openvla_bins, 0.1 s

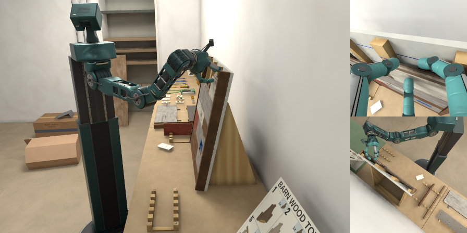R 172 -182 1122, 70 35 63, 3 86 -51, 37, tips 0 -27 153, 23 13 153, -23 13 153. Base. Camera 1589, -2 -94 -34

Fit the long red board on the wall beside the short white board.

116 124 127 128 128 128 64 128 128 128 128 128 128 128 128 128 128 128 128
